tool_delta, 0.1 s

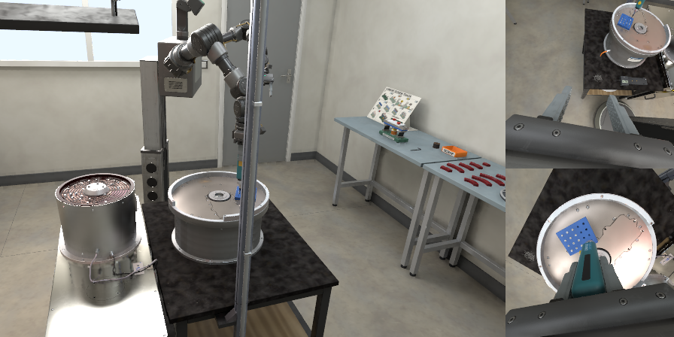R -7 596 1519, 0 100 0, -30 0 -95, 34. L 98 476 2211, 11 77 -63, -99 0 -17, 60. Base. Camera 1711, 2 39 92, 100 -6 0

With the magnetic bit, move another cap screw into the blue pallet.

R496504483500500500466 L500500499500500500500 B500500500
